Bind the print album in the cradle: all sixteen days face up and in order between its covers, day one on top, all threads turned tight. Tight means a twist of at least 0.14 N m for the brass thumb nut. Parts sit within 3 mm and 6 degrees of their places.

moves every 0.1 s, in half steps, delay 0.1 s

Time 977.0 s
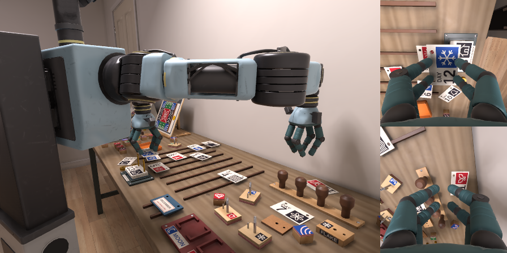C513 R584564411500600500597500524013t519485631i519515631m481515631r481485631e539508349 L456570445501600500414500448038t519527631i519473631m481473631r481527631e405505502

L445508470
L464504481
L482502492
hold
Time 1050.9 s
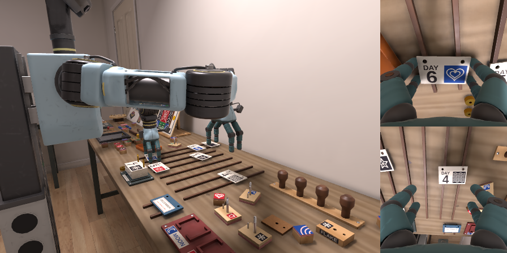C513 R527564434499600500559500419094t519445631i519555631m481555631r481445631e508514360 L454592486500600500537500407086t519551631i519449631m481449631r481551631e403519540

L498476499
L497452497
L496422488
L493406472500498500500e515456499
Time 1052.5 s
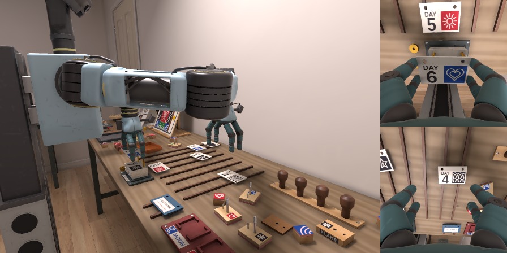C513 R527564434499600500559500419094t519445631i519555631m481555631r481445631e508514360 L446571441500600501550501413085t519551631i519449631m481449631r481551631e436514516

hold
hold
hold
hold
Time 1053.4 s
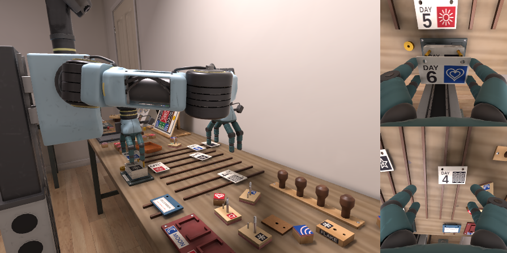C513 R527564434499600500559500419094t519445631i519555631m481555631r481445631e508514360 L446573439500600501551500414085t519551631i519449631m481449631r481551631e437515514

L503510503
L501510503500498500500
L499510502
L497510501
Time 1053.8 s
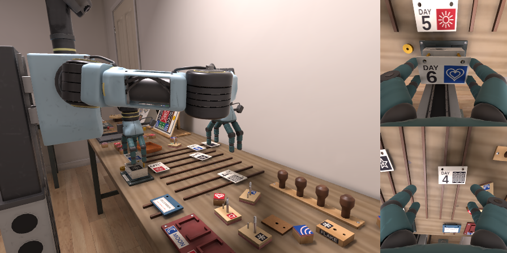C513 R527564434499600500559500419094t519445631i519555631m481555631r481445631e508514360 L447574440500600500551500414085t519551631i519449631m481449631r481551631e436515515

L497512501
L497512501
L497512501
hold
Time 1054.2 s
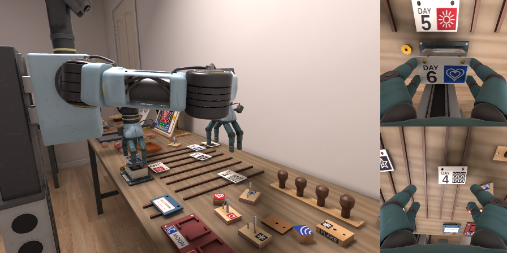C513 R527564434499600500559500419094t519445631i519555631m481555631r481445631e508514360 L447577440500600501551500414085t519551631i519449631m481449631r481551631e436516515

hold
hold
hold
L498516499
L498528499t500495501i500509501m500508501r500492501
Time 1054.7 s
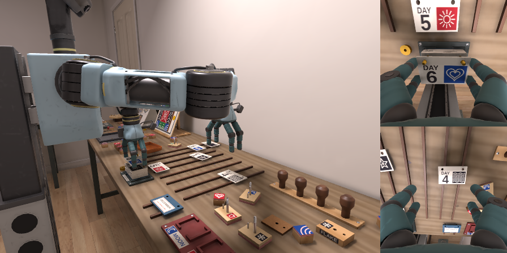C513 R527564434499600500559500419094t519445631i519555631m481555631r481445631e508514360 L447578440500600501551500414085t519551631i519449631m481449631r481551631e436517515

L498530499t500498500i500503500m500503500r500497500
L496518501t500501500i500499500m500499500r500501500
Lt500503500i500497500m500497500r500503500
Lt500504500i500496500m500496500r500504500
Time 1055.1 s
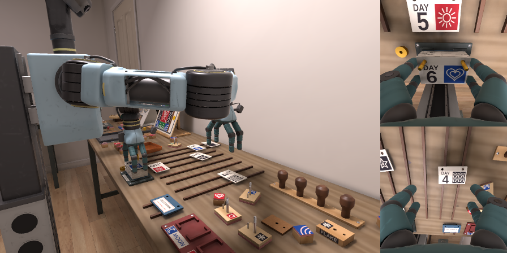C513 R527564434499600500559500419094t519445631i519555631m481555631r481445631e508514360 L447582440500600501551501414087t519551631i519448631m481448631r481552631e436519514

L497500501
hold
hold
L497474501
L499448502
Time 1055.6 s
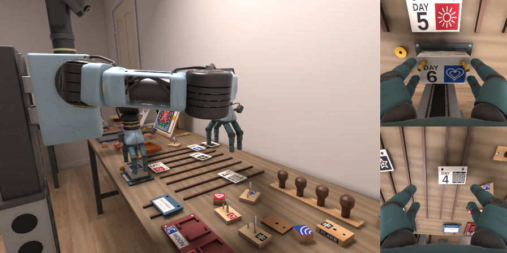C513 R527564434499600500559500419094t519445631i519555631m481555631r481445631e508514360 L447582440500600500551500414094t519555631i519445631m481445631r481555631e436519514

L514422513
L532420530
L558446552
L576482567
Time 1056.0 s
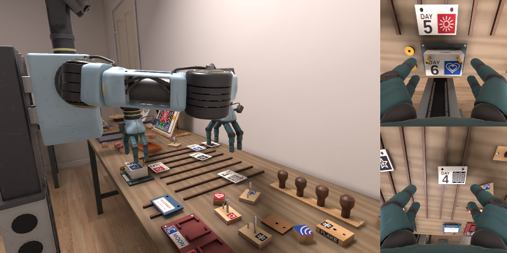C513 R527564434499600500559500419094t519445631i519555631m481555631r481445631e508514360 L450571442500600500551500414094t519555631i519445631m481445631r481555631e435514516

L581524571
L571554563
L546566544
L522562522
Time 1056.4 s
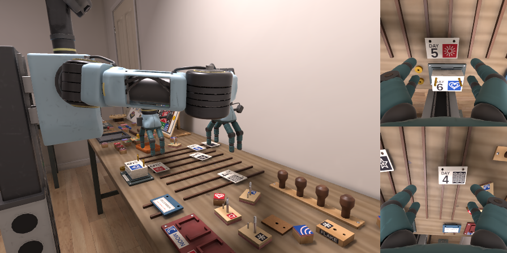C513 R527564434499600500559500419094t519445631i519555631m481555631r481445631e508514360 L463572453499600500551500414094t519555631i519445631m481445631r481555631e431513522

L506542508
hold
hold
hold
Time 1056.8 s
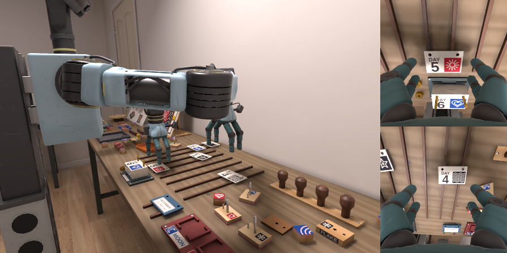C513 R527564434499600500559500419094t519445631i519555631m481555631r481445631e508514360 L466581456500600500551500414094t519555631i519445631m481445631r481555631e430517522

hold
L495520496500498500500
L494538494
L494554494
L495554496
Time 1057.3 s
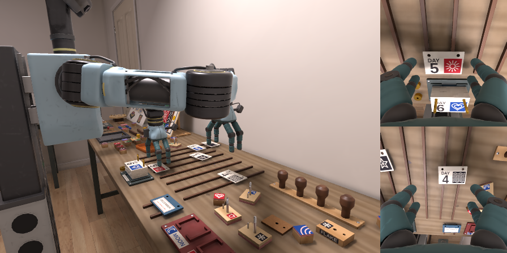C513 R527564434499600500559500419094t519445631i519555631m481555631r481445631e508514360 L466584455500600501552501414094t519555631i519445631m481445631r481555631e430518522

L494542498
L496524501t500495500i500505500m500505500r500495500
L497508501
L499500502t500495500i500505500m500505500r500495500
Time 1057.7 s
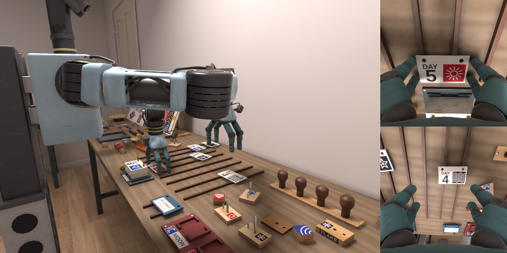C513 R527564434499600500559500419094t519445631i519555631m481555631r481445631e508514360 L465592455500600500552501415093t519555631i519445631m481445631r481555631e430522521

L499500502t500495500i500505500m500505500r500495500
Lt500498501i500503501m500503501r500497501
Lt500494501i500509501m500509501r500492501
Lt500492501i500512501m500512501r500488501
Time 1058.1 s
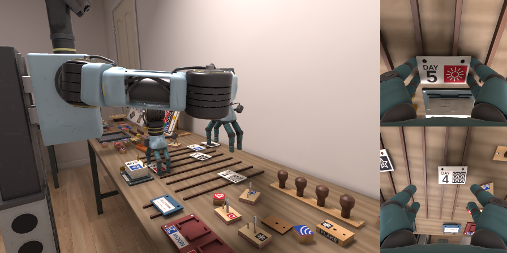C513 R527564434499600500559500419094t519445631i519555631m481555631r481445631e508514360 L466592455500600500552500415087t519551631i519448631m481448631r481552631e430522521

hold
L497496501
L497476501
L497448501
L494414498
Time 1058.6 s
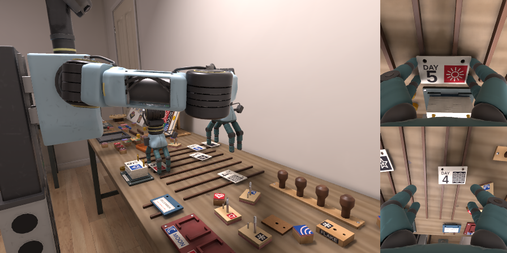C513 R527564434499600500559500419094t519445631i519555631m481555631r481445631e508514360 L466590455500600500552500415085t519551631i519449631m481449631r481551631e430522521

L486396491
L464408470
L436434448500502500500
L414466432
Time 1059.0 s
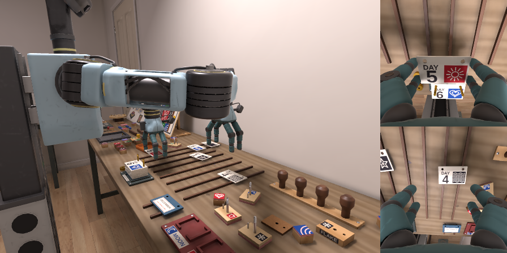C513 R527564434499600500559500419094t519445631i519555631m481555631r481445631e508514360 L462574452500600500552500415085t519551631i519449631m481449631r481551631e431515522

L407486427
L418500438499502502500
L438506453
L462506474
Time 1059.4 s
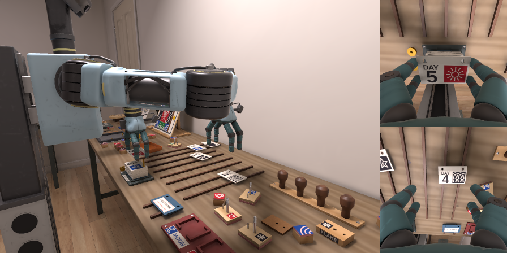C513 R527564434499600500559500419094t519445631i519555631m481555631r481445631e508514360 L448571441501600501551500414085t519551631i519449631m481449631r481551631e435514516

L482504490
hold
hold
hold
L499500502
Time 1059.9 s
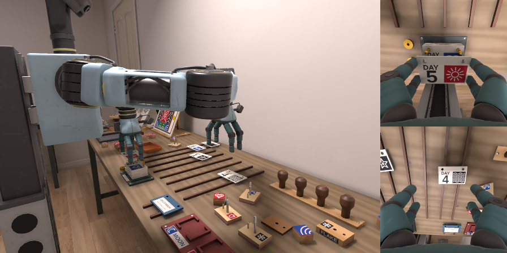C513 R527564434499600500559500419094t519445631i519555631m481555631r481445631e508514360 L445572438500600500551500414085t519551631i519449631m481449631r481551631e437515514

L501504503
L502506505
L504508506
L504508506
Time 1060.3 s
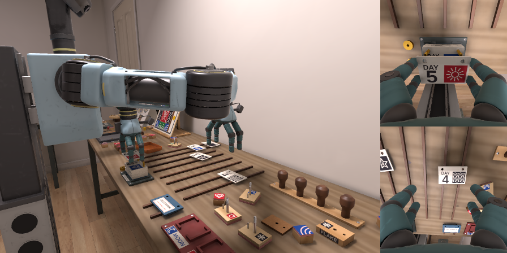C513 R527564434499600500559500419094t519445631i519555631m481555631r481445631e508514360 L446573439500600500551500414085t519551631i519449631m481449631r481551631e437515514

L504508506
L503510503
L501510503
L497512501
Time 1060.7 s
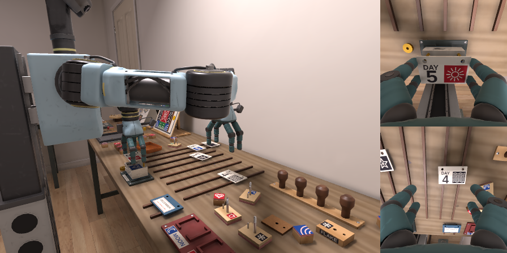C513 R527564434499600500559500419094t519445631i519555631m481555631r481445631e508514360 L447574440500600500551500414085t519551631i519449631m481449631r481551631e436516515

L497512501
L497512501
L497512501
L497510501
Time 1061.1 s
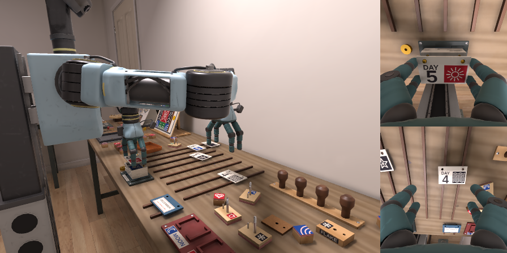C513 R527564434499600500559500419094t519445631i519555631m481555631r481445631e508514360 L447577440500600500551500414085t519551631i519449631m481449631r481551631e436517515

hold
hold
hold
L496512499
L496524499t500495501i500508501m500508501r500492501
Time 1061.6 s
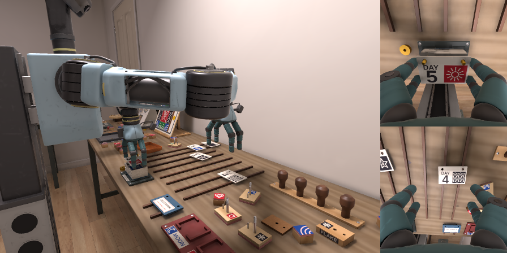C513 R527564434499600500559500419094t519445631i519555631m481555631r481445631e508514360 L447578440500600500551500414085t519551631i519449631m481449631r481551631e436517515

L498524499t500498500i500503500m500503500r500497500
L497516501t500501500i500499500m500499500r500501500
Lt500503500i500497500m500497500r500503500
Lt500504500i500496500m500496500r500504500
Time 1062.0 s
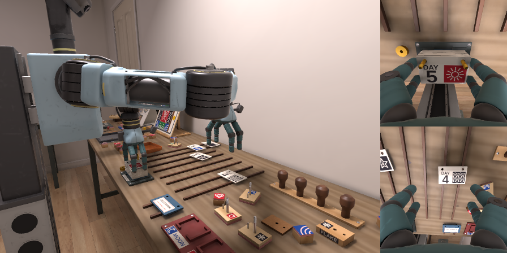C513 R527564434499600500559500419094t519445631i519555631m481555631r481445631e508514360 L447581440500600500551500414087t519551631i519448631m481448631r481552631e436519514

hold
hold
hold
R511514493 L497470501
R526532486 L501442504
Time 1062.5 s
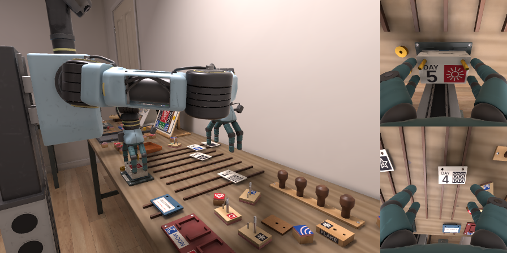C513 R527564434499600500559500419094t519445631i519555631m481555631r481445631e508514360 L447582440500600500551500414094t519555631i519445631m481445631r481555631e436519515

R534560480 L516420520
R534578480 L534420543
R524578487 L555442572502498501500
R510564495 L572468593
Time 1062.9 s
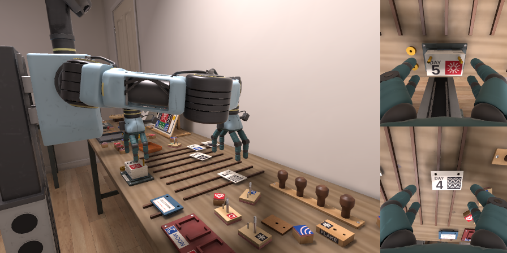C513 R532572431499600500559501419094t519445631i519555631m481555631r481445631e507517359 L450570443500600500551500414094t519555631i519445631m481445631r481555631e435514517

R500538500 L582486605500496500500
L585492608
L585494608501496498500
R498498499 L585494608503496499500
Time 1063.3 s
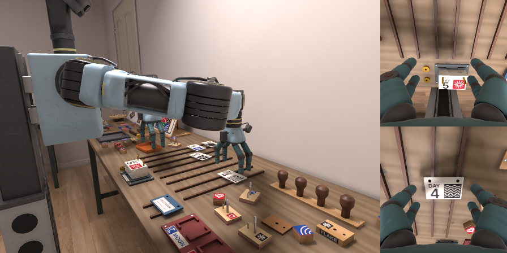C513 R534581430499600500559500419094t519445631i519555631m481555631r481445631e507520359 L463566459499600500552500415094t519555631i519445631m481445631r481555631e427511526

L585494608
L585494608501496498500
L585494608
L585494608501496498500
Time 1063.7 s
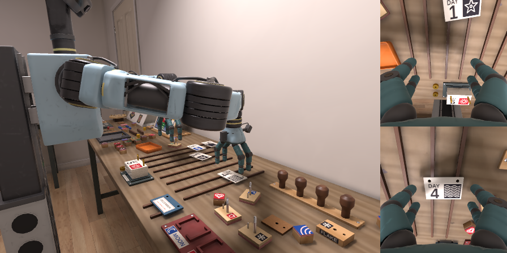C513 R534581430499600500559500419094t519445631i519555631m481555631r481445631e507520359 L478565478499600500554501416094t519555631i519445631m481445631r481555631e423510530

L585494608
L583494603503496499500
L571496588
L553496567
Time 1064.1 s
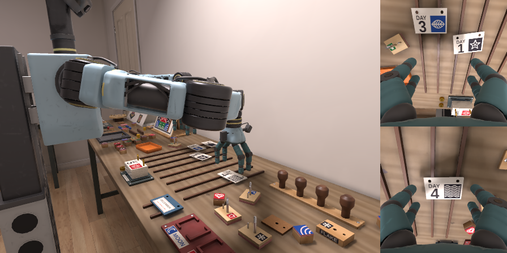C513 R534581430500600500559500419094t519445631i519555631m481555631r481445631e507520359 L493564497499600499555500417094t519555631i519445631m481445631r481555631e424510529

L530498540
hold
hold
hold
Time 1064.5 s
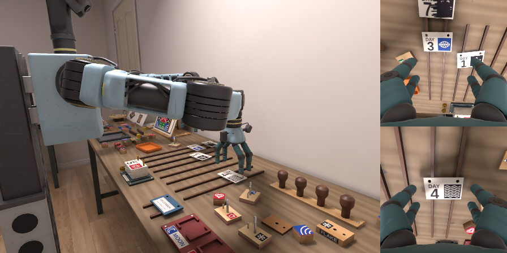C513 R534581430499600500559500419094t519445631i519555631m481555631r481445631e507520359 L500564506499600500556501417094t519555631i519445631m481445631r481555631e427509526

hold
hold
hold
R497498501
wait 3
R496518501500502500500
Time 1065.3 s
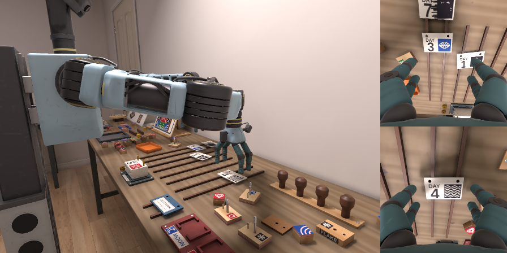C513 R534581430499600500559500419094t519445631i519555631m481555631r481445631e507520359 L501564506499600501556501417094t519555631i519445631m481445631r481555631e427509527

R496536501
R496552499
R496554499e499512508
R497540497
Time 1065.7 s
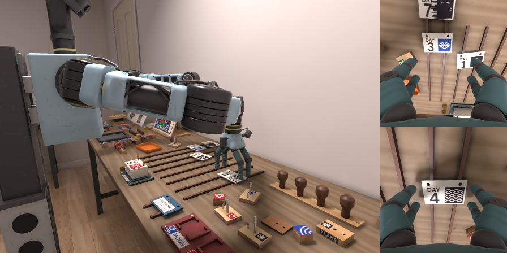C513 R534587431499600500558500419094t519445631i519555631m481555631r481445631e507522360 L501564506499600501556501417094t519555631i519445631m481445631r481555631e427509526

R498522499t500505500i500495500m500495500r500505500
hold
Rt500505500i500495500r500505500
Rt500501500i500499500m500495500r500505500
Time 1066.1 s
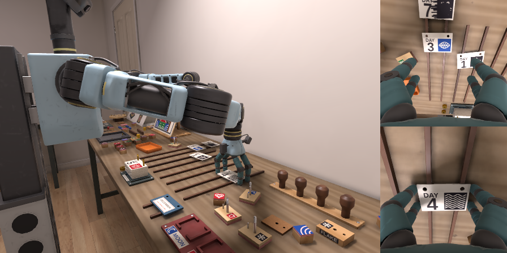C513 R534592430499600500558500419087t519448631i519552631m481552631r481449631e507523360 L501564506499600501556501417094t519555631i519445631m481445631r481555631e427509526

Rt500503501i500495501m500496501r500504501
Rt500507501i500489501m500490501r500510501
Rt500508501i500487501m500489501r500511501
Ri500488501
R497494501
R497472501
R496444501
R480414502
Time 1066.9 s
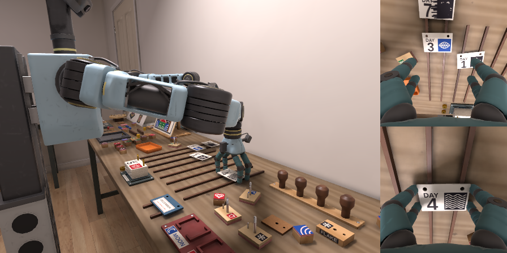C513 R534589431499600500558500419085t519449631i519551631m481551631r481449631e507522360 L501564506499600501556501417094t519555631i519445631m481445631r481555631e427509526

R459398503 L496498501
R428410507500502500500
R399434509
R380464511500504500500
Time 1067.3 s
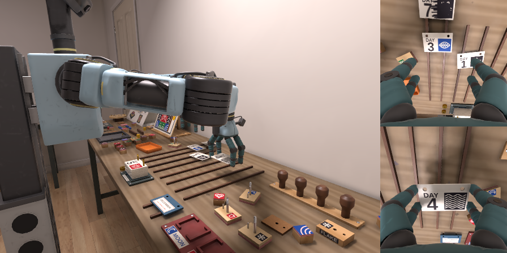C513 R526574431500600501558500418085t519449631i519551631m481551631r481449631e507517357 L500564506499600501556501417094t519555631i519445631m481445631r481555631e427509527

R369484512499504502500
R364496512499504502500
R364500512499504502500
R364500512499504502500
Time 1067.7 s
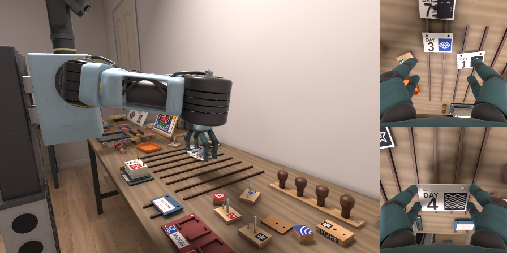C513 R504571433501600501556500417085t519449631i519551631m481551631r481449631e507517356 L500564506499600501556501417094t519555631i519445631m481445631r481555631e427509527

R364500514499504502500
R362500513
R362500513499504502500e510512569
R363500511
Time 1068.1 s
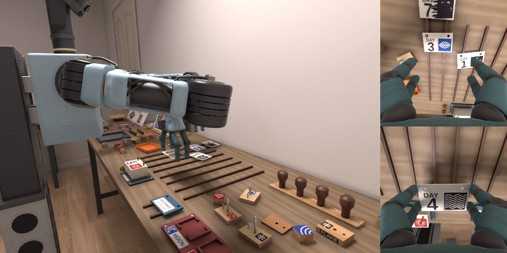C513 R481571435501600500554500416085t519449631i519551631m481551631r481449631e508519363 L500564506499600501556501417094t519555631i519445631m481445631r481555631e427509527

R364500512499504502500
R364500512499504502500
R369500512
R391504509
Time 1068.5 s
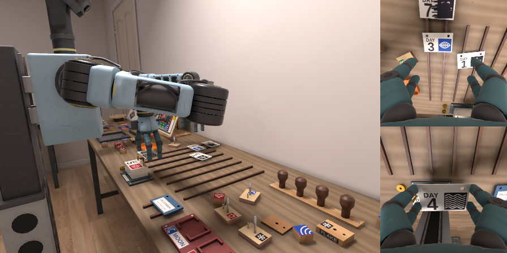C513 R458571437501600500552500414085t519449631i519551631m481551631r481449631e508522378 L500564506499600501556501417094t519555631i519445631m481445631r481555631e427509527

R420506506501502503500
R453506503
hold
R492502497499500502500
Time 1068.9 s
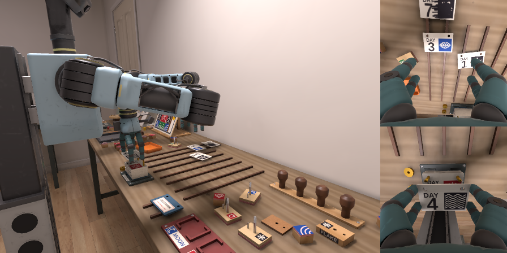C513 R445572439500600500551500414085t519449631i519551631m481551631r481449631e505525392 L500564506499600501556501417094t519555631i519445631m481445631r481555631e427509527

R498500499
hold
hold
R502502501
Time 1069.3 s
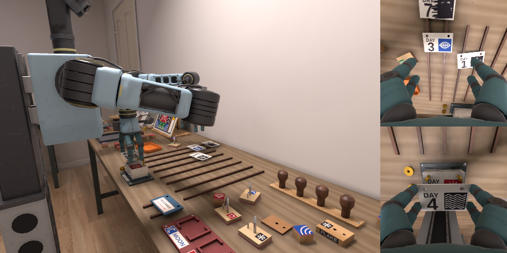C513 R445572439500600500551500414085t519449631i519551631m481551631r481449631e505525393 L500564506499600501556501417094t519555631i519445631m481445631r481555631e427509527

R506504502
R507506505
R507508505
R507508505
